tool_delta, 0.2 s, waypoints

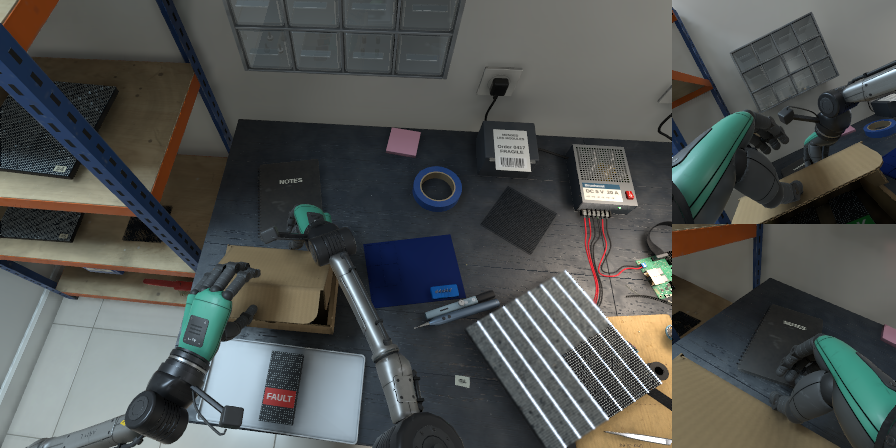R -136 801 374, -41 91 -2, -3 1 100, 21, tips 16 30 124, 21 66 125, 4 66 125, -13 67 122, -27 69 109. L -176 656 206, 36 71 61, -9 68 -73, 52, tips 15 -13 124, 21 -80 125, 4 -80 125, -12 -81 121, -28 -83 109. Base. Camera 862, -5 89 45, 100 5 0

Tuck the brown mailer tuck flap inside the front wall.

R499499503500500500504t499495501r500499500l500500500 L500500500500500500502t501502500i500500500m500500501r500500500l500501500 B500500500
